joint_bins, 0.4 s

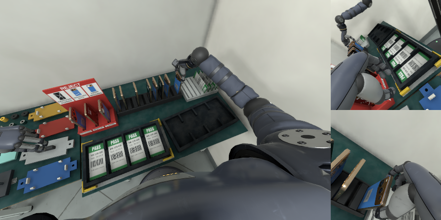R joints 37 39 -33 94 38 -71 27, 617 -261 157, -1 6 -100, 100 5 -1, 49, tips 15 4 124, 15 93 125, 6 44 73, -10 40 65, -21 39 59. L joints 60 89 -75 97 136 -77 -102, 367 400 211, 1 -17 -99, 11 98 -17, 28, tips 15 -26 125, 23 -68 125, 6 -68 125, -10 -40 66, -21 -39 60. Torso joints 778. Base. Camera 115 -20 674, 50 -15 -85, -29 -96 0

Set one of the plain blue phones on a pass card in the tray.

132 129 130 131 131 122 128 88 128 135 127 129 119 127 128 128 126 128 128 126 128 128 126 128 128 128 128 128 128 128 74 128 128 128 128 128 128 128 128 128 128 128 128 128 128 128 128 128 128 128
